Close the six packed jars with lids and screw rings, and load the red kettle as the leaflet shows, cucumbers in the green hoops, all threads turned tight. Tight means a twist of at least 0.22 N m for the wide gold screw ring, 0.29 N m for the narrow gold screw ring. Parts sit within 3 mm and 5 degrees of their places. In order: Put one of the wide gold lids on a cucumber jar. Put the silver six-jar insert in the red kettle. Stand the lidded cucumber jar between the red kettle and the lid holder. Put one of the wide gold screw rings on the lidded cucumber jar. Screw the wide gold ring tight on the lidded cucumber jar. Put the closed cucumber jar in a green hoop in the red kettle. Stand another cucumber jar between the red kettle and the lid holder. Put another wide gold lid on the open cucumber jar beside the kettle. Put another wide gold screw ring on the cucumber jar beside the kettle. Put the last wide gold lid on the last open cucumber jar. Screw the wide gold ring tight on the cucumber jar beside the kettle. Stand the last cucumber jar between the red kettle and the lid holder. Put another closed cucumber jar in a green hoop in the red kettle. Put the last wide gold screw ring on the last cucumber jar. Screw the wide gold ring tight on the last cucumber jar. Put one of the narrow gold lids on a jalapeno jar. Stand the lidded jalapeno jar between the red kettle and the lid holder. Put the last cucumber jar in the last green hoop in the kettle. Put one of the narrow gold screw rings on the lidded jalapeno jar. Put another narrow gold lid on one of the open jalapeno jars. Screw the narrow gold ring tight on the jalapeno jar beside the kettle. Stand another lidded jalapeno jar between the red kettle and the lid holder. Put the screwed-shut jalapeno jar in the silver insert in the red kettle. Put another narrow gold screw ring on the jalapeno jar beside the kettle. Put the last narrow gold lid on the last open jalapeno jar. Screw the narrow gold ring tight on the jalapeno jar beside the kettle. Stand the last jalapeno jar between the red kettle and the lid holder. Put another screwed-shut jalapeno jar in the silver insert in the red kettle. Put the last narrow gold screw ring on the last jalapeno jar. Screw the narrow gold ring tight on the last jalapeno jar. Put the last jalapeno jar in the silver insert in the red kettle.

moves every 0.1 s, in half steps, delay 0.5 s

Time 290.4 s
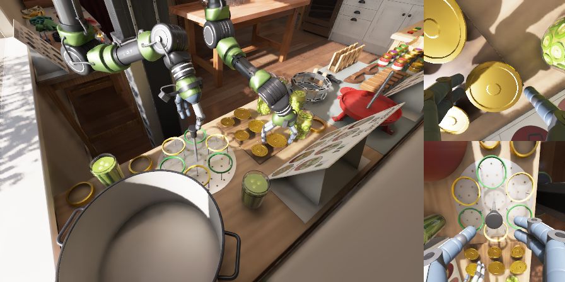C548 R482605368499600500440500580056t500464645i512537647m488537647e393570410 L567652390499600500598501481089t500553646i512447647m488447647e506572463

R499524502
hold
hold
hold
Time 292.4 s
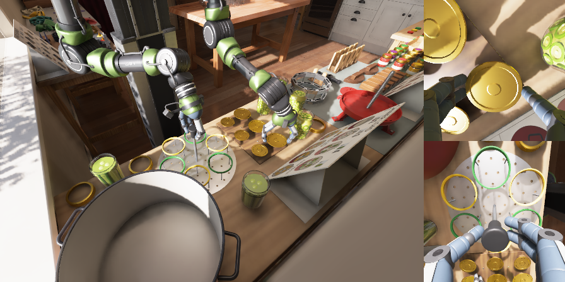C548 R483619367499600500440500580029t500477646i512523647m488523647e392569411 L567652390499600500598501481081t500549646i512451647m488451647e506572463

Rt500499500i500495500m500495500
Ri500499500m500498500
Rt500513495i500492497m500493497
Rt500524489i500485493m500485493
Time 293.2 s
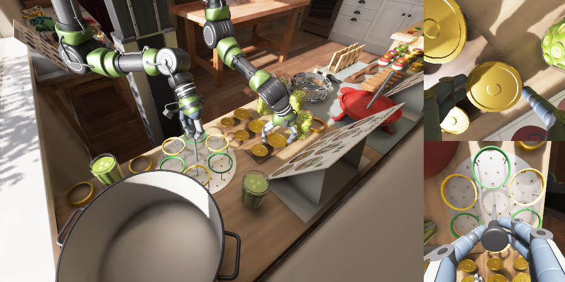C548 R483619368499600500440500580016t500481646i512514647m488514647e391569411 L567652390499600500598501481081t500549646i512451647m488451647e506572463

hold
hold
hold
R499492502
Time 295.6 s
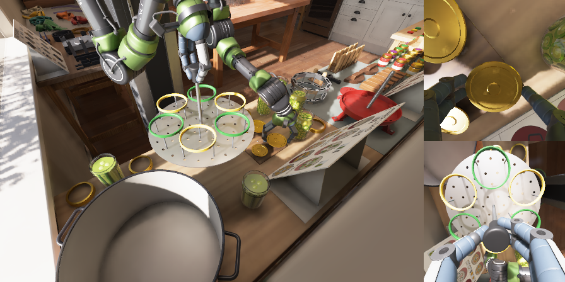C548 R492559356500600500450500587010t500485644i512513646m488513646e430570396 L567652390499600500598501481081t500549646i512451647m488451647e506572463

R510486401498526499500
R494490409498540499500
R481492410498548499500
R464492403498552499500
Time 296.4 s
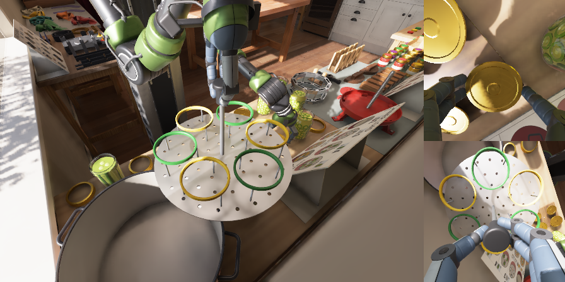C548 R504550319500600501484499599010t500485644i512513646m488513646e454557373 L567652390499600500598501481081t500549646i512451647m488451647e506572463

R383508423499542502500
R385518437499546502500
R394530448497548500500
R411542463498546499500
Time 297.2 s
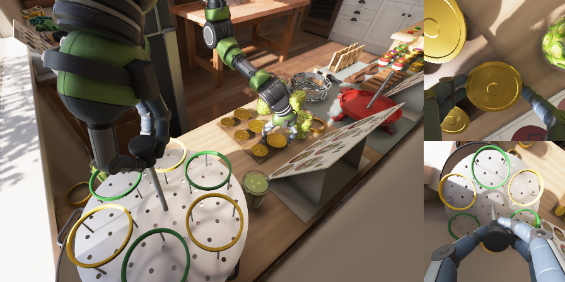C548 R475553287500600501540499592010t500486644i512513646m488513646e446553357 L567652390499600500598501481081t500549646i512451647m488451647e505572463

R496516502
hold
hold
hold
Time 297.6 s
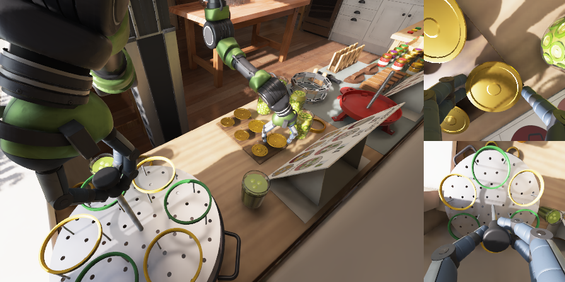C548 R463563282500600501560500580010t500485644i512513646m488513646e439556358 L567652390499600500598501481081t500549646i512451647m488451647e506572463

hold
hold
R499492504
hold
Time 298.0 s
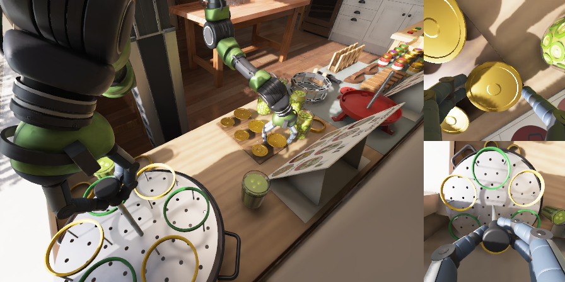C548 R462567282500600500562500579010t500485644i512513646m488513646e438558359 L567652390499600500598501481081t500549646i512451647m488451647e506572463

hold
R501510506 L499482502
R501532506 L499464502
R501562506 L497434498500502500500
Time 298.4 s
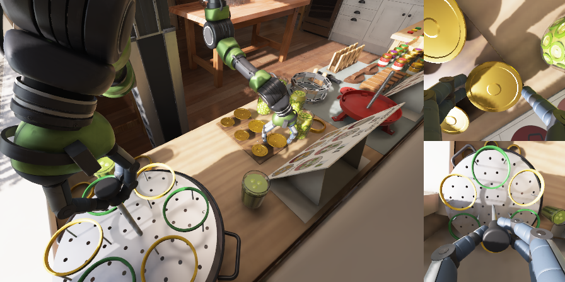C548 R462567282500600500562500579010t500485644i512513646m488513646e438558359 L567652390499600500598501481081t500549646i512451647m488451647e506572463

R499582504 L493412493
R499598504 L487394481500506500500
R499602504 L481392469500508500500
R499602504 L473400456500512500500
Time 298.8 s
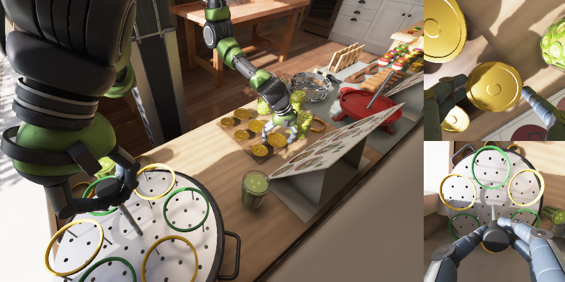C548 R462568282500600500562500579010t500485644i512513646m488513646e437558360 L567651390499600500598501481081t500549646i512451647m488451647e505572463

R499602504 L465412443500516500500
R500600503 L459428431500518500500
R500598503 L454442420500520500500
R499582502 L448454408500522500500
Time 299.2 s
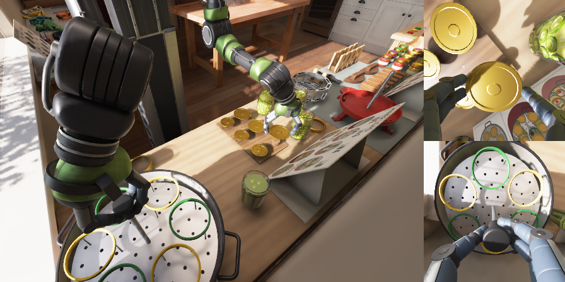C548 R462584282500600500562500579010t500485644i512513646m488513646e435561365 L566636387499600500598501479081t500549646i512451647m488451647e504572465

R498564503 L440466395500524500500
R498534503 L432478382500524500500
L426488373499526502500
L422494365499526502500
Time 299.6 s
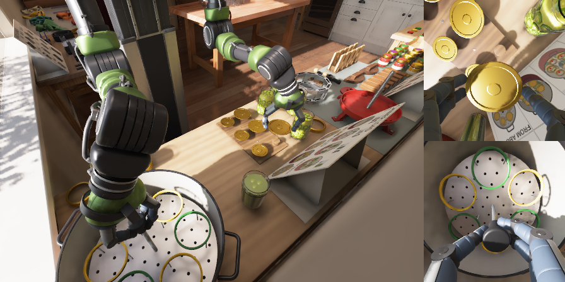C548 R462603282500600501562500579010t500485644i512513646m488513646e432564370 L560621377500600500596500471081t500549646i512451647m488451647e505571461

L420498361499524502500
L421498364497522500500
L425498375497520500500
L439498399497516500500
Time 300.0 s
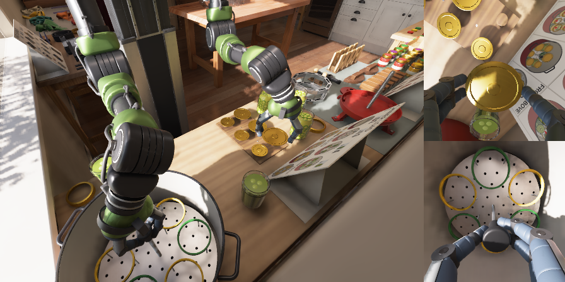C548 R462614282500600500562500579010t500485644i512513646m488513646e431565371 L550616358500600501590500457081t500549646i512451647m488451647e507569450

L457498427497512500500
R501492506 L476498461
hold
hold
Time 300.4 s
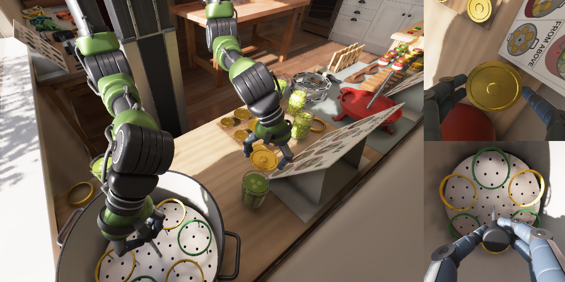C548 R462614282500600500562500579010t500485644i512513646m488513646e431565372 L536616334500600501583501445081t500549646i512451647m488451647e507563431

hold
Rt500525488
hold
hold
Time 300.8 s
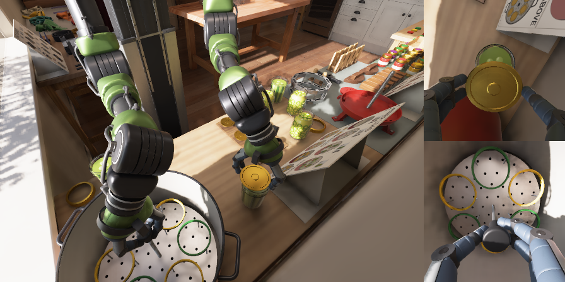C548 R462614282500600500562500579010t500485644i512513646m488513646e431565372 L529616321500600500579500439081t500549646i512451647m488451647e506555418

L501498506
hold
hold
hold
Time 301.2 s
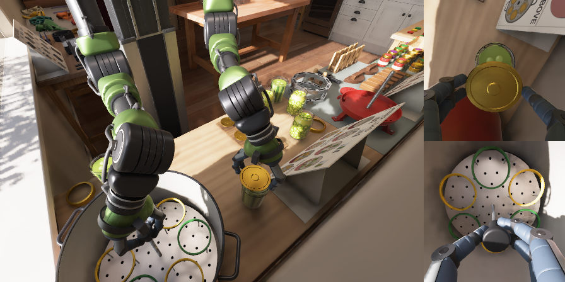C548 R462614282500600500562500579010t500485644i512513646m488513646e431565372 L529616321500600500579500439081t500549646i512451647m488451647e506555418

hold
R500504500 L505510511
R498512496500498500500 L510524517
R498516496 L519540528
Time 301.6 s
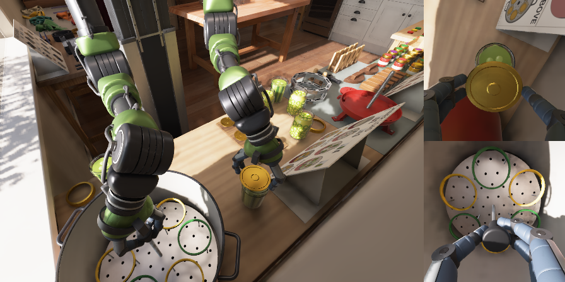C548 R462614282500600500562500579010t500485645i512513646m488513646e431565372 L529616321500600500579500439081t500549646i512451647m488451647e506555418

R500512500 L523548534
R500506503 L519548528
L513542519
L506530509
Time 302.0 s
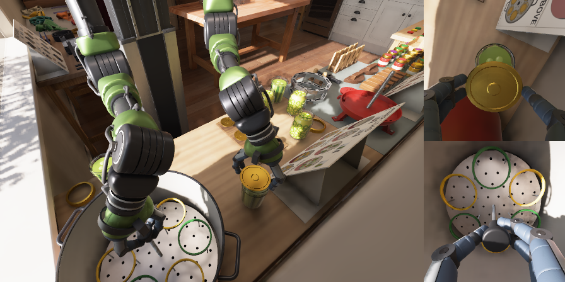C548 R462615282500600500562500579010t500485645i512513646m488513646e431565372 L529617321500600500579500439081t500549646i512451647m488451647e506555418

L502522504
hold
hold
hold
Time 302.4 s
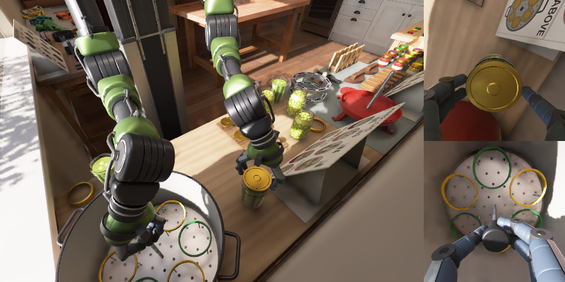C548 R462618281500600501561500579011t500485645i512513646m488513646e431565371 L532625325500600500579500439081t500549646i512451647m488451647e507558422

L499498504
hold
R500498503t500519492i500482491m500484493 Lt500499500i500501500
Rt500507498i500494498m500494498 Lm500501500
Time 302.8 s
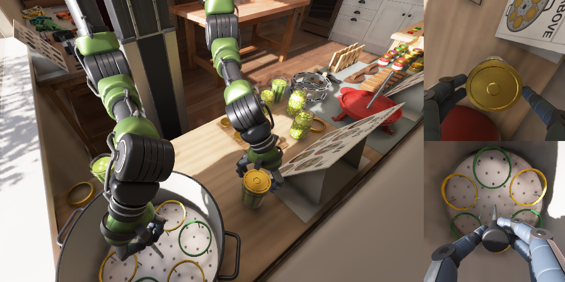C548 R462618281500600500561500579010t500485645i512513646m488513646e431565371 L533630326500600500579500439081t500549646i512451647m488451647e507557422

Rt500499500i500501500m500501500 L500502503t500501500i500499500m500499500
Rt500498500i500502500m500502500 L500512503t500502500i500497500m500497500
Rt500497500i500503500m500503500 L502522501t500504500i500496500m500496500
Rt500496500i500504500m500504500 L500532503t500505500i500495500m500495500
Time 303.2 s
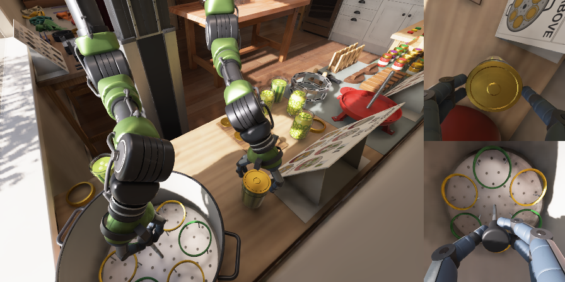C548 R462618281500600500561500579011t500485645i512513646m488513646e431565371 L533630326500600500579500439081t500549646i512451647m488451647e507558422

Rt500488500i500514500m500514500 L500532503500500500500t500507500i500494500m500494500
Rt500481500i500523500m500522500 L499522504t500505500
Rt500475500i500526500m500526500
Rt500473500i500527500m500527500
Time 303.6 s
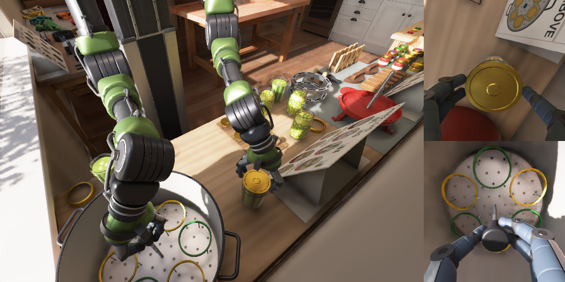C548 R462618281500600500561500579015t500482645i512515646m488515646e431565371 L533631326500600500579500439084t500551646i512450647m488450647e507557421

R499494504t500476500i500523500m500524500 L500498503
R499486504
R500474503
R500456503
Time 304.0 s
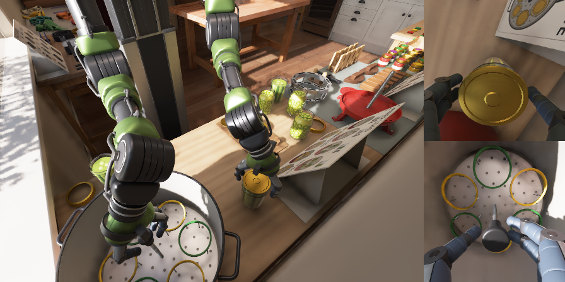C548 R462618281500600500561500579046t500468646i512531647m488530647e431565371 L533636326500600500579500439096t500557646i512444647m488444647e507556420

R500438503
R495426506m500501500
R485424511
R472434519500498500500
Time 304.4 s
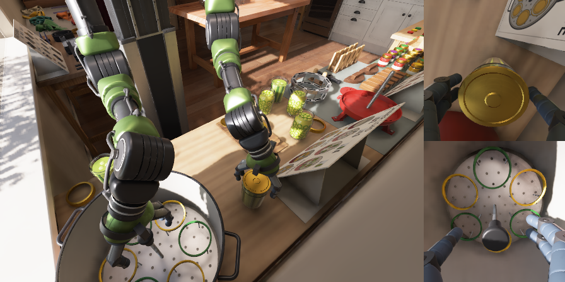C548 R462617281500600500561500579098t500442646i512557647m488557647e431565371 L533636326500600500579500439097t500558646i512444647m488443647e507556420

R458444524
R445458532
R434470536
R421480544500502500500
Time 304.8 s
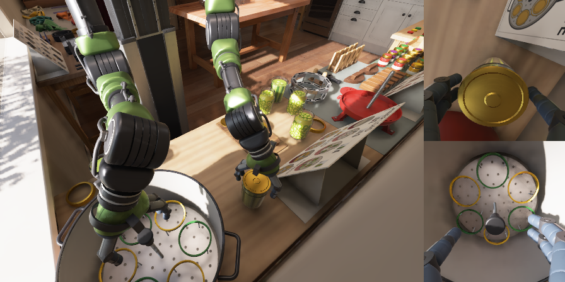C548 R461607281500600500561500579101t500440646i512558647m488558647e431564371 L533636326500600500579500439097t500558646i512444647m488443647e507556420

R414488547500504500500
R422492543502506501500
R441496534502508501500
R466498520
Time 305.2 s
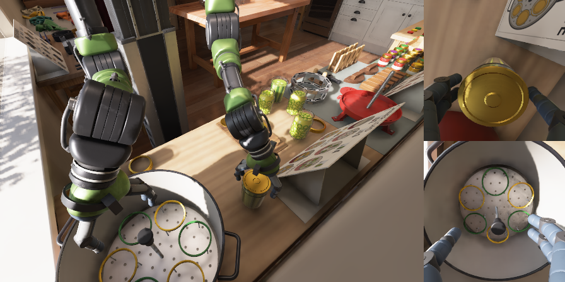C548 R454598285500600500560500580101t500440646i512558647m488559647e428566373 L533636326500600500579500439097t500558646i512444647m488443647e507556420

R485498511
R496498505
hold
hold
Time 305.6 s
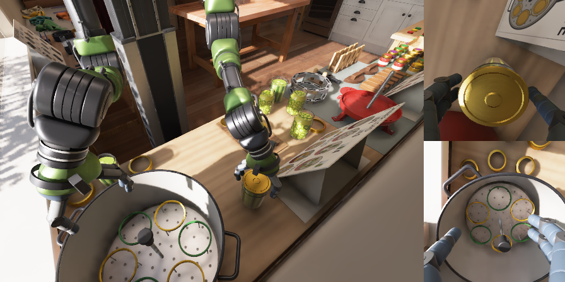C548 R440596292501600500562500578101t500440646i512558647m488559647e422569382 L533636326500600500579500439097t500558646i512444647m488443647e507556420

R509500519499496502500 Lt500496500i500504500m500504500
R519504538499492502500 Lt500488500i500512500m500512500
R534512569500484500500 Li500512500m500512500
R543516595500476500500 L500498503t500488500i500512500m500512500
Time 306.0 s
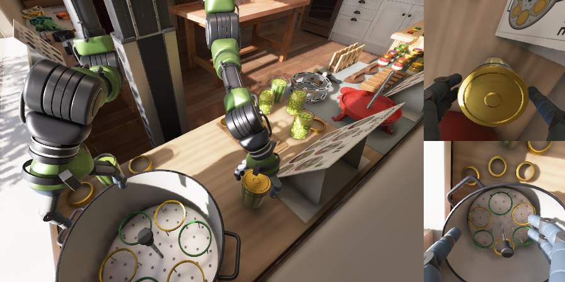C548 R437596294500600500564499577101t500440646i512558647m488559647e420570384 L533636326500600500579500439097t500558646i512444647m488443647e507556419

R543520618500470500500 Lt500499500i500501500m500501500
R537524630500464500500 Lt500488500i500509500m500509500
R521526631501464498500 Lt500476497i500518499m500518499
R506526628501466498500 L500496503t500467494i500526497m500526497
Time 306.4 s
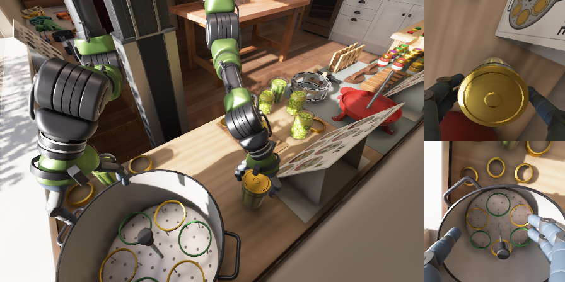C548 R438596296500600500562500578101t500440646i512558647m488559647e420570386 L533636326500600500579500439089t500554646i512448647m488447647e507556419

R489530621501470498500 L500484503
R478534612501472498500 L498466503t500467493i500528496m500528496
R465540603501476498500 L491446506
R459544594501480498500 L482432512498502499500
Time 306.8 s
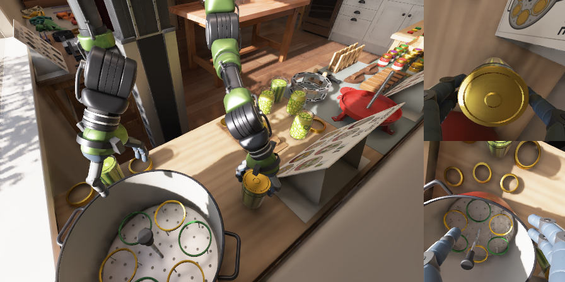C548 R446601317499600500546501589101t500440646i512558647m488559647e414572401 L533636326500600500579500439078t500548646i512453647m488452647e507556419

R452554586500486500500 L466432523500506500500
R447562580500490500500 L453440530500508500500
R446572572 L440456538500512500500
R447580563 L428472545500514500500
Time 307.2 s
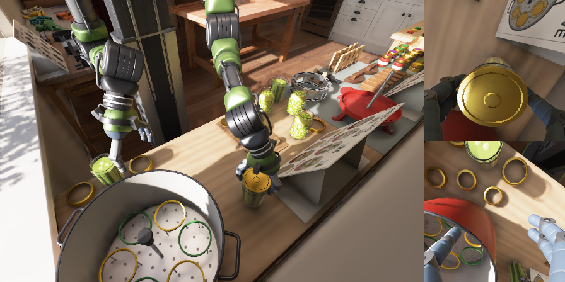C548 R444606337500600500529500596101t500440646i512558647m488559647e401570420 L533634326500600500579500439076t500546645i512453647m488453647e507556420

R454588550 L419486550500516500500
R460596542500502500500 L413496553502516501500
R471598531 L417506551502516501500
R479596522498502499500 L424518547502516501500
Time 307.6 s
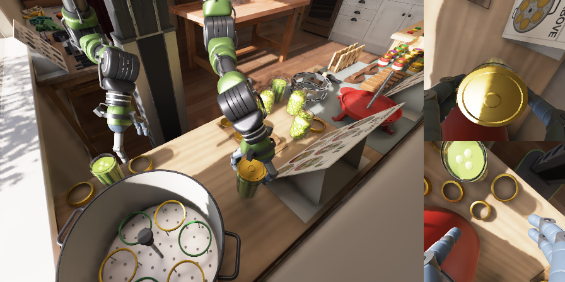C548 R436616351500600500521500598101t500440646i512558647m488559647e388563435 L527623330500600500577500437076t500546645i512453647m488453647e505560426

R488584513 L440532538500512500500
R493566507 L453544530500510500500
R496538505 L470548521
L482548514499504502500
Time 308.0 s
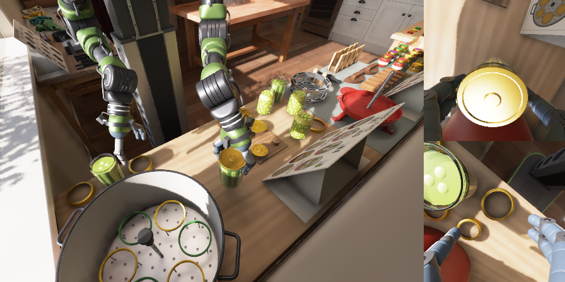C548 R428632360500600501521500598101t500440646i512558647m488559647e383557445 L513622338500600500571500430076t500546645i512453647m488453647e501565436

L493538507499502502500
R500500503 L496528505
hold
hold
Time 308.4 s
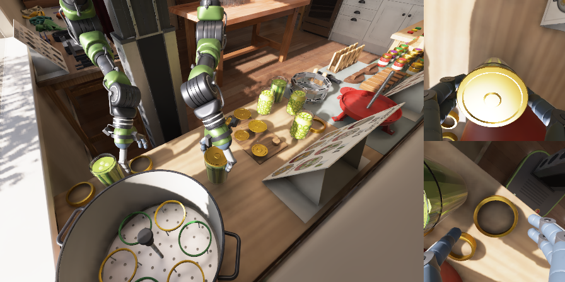C548 R426646362500600500521500598101t500440646i512558647m488559647e384557445 L503628344501600500566500425076t500546645i512453647m488453647e498568443

L500496503
hold
hold
L500498503t500484498i500514499m500514499
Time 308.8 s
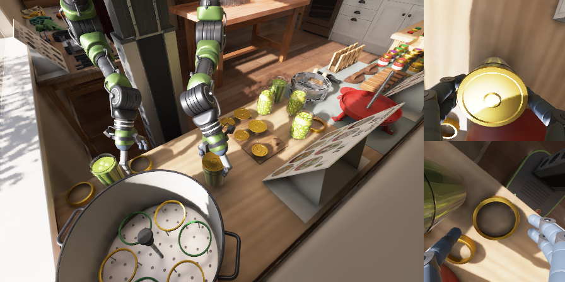C548 R426647362500600500521500598101t500440646i512558647m488559647e385558445 L501636345500600500565500424076t500546645i512453647m488453647e498568444

L500496503t500499500i500500501m500500501
L500486503t500501500i500498500m500498500
L500472503t500502500i500497500m500497500
L499452504t500503500i500497500m500497500
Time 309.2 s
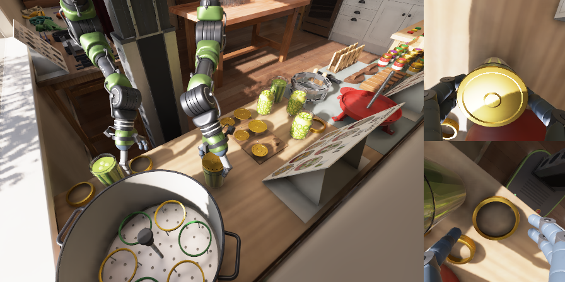C548 R426647362500600500521500598101t500440646i512558647m488559647e385558445 L501636345500600500565500424076t500546645i512453647m488453647e498568444

L505438504500498500500t500509500i500493500m500493500
L530438502500494500500i500494500m500495500
L563448501500486500500
L604464503500478500500
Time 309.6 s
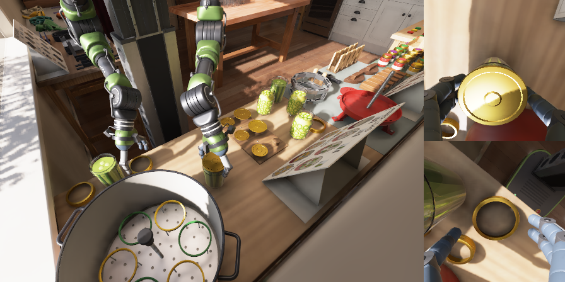C548 R426647362500600500521500598101t500440646i512558647m488559647e385558445 L501635345500600500565500424081t500548645i512451647m488450647e498568444

L633476507500470500500
L646482517501466498500
L646484527501466498500
L638484541501468498500
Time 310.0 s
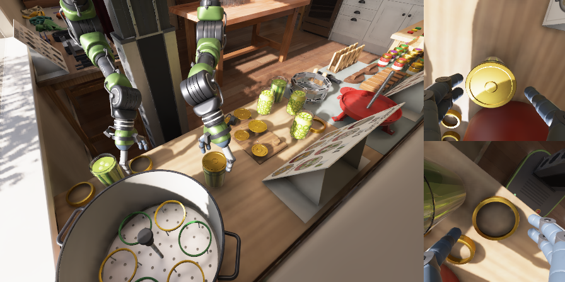C548 R426647362500600500521500598101t500440646i512558647m488559647e385558445 L504625345500600500566500425094t500556645i512445647m488445647e498568444

L629482556500468500500
L612482574500470500500
L594482585500472497500
L571486596500476497500
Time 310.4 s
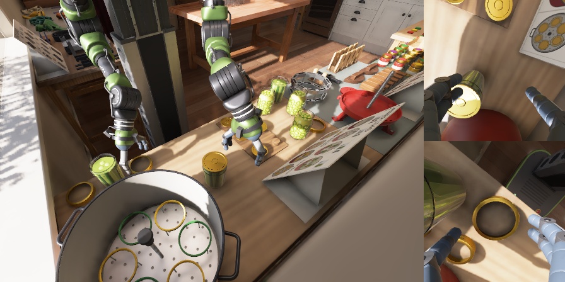C548 R426647362500600500521500598101t500440646i512558647m488559647e385558445 L523621346500600500577500436095t500557645i512444647m488445647e502568443

L553488605501478498500
L532494612500480500500
L519498617501480498500
L503508623501482498500
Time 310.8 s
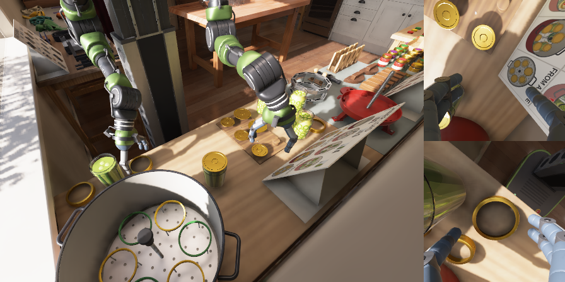C548 R426647362500600500521500598101t500440646i512558647m488559647e385558445 L548618356499600500589501454095t500557645i512444647m488445647e507568446

L491518625501484498500
L481530622500484500500
L474540614500486500500
L473552602502486501500
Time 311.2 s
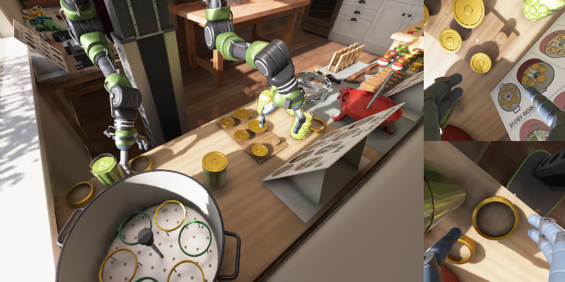C548 R426647362500600500521500598101t500440646i512558647m488559647e385558445 L557617374500600499594500466095t500557645i512444647m488445647e506571457

L473564589503490500500
L477576570503492500500
L481584550500494500500
L489578529
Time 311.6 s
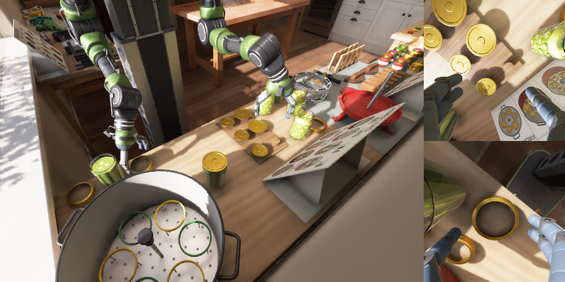C548 R426647362500600500521500598101t500440646i512558647m488559647e385558445 L556620395500600499597500476095t500557645i512444647m488445647e499572473

L494564515
L498540506
hold
hold
